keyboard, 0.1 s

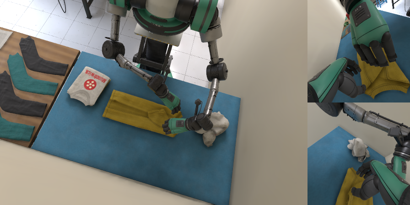R 177 927 339, 1 100 1, 89 -1 -45, 41, tips 15 19 125, 21 75 126, 4 75 126, -13 75 122, -28 77 109. L 186 940 220, -1 100 0, 100 1 -8, 41, tips 15 -19 124, 21 -75 125, 4 -75 125, -12 -75 122, -27 -77 109. Base. Camera 1031, 8 93 35, 100 -9 0

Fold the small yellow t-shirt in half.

R> d7 f7 s1 q2 L> a1 f6 s3 e2 x1
